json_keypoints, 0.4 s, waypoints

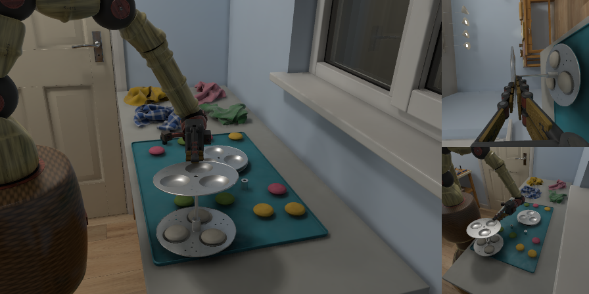R 454 -189 168, -41 -91 0, 0 -1 -100, 4. Base. Camera 95 -964 617, 44 79 -43, 88 -48 3
{"arm": {"points": [503.5, -79.6, 167.1, 454.1, -188.9, 179.6, 454.1, -189.0, 155.7]}, "base": [0.0, 0.0, 0.000]}

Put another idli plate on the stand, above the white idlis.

{"arm": {"points": [504.2, -78.8, 155.6, 454.7, -188.1, 166.4, 454.7, -188.2, 146.0]}, "base": [0.1, 0.0, 0.000]}
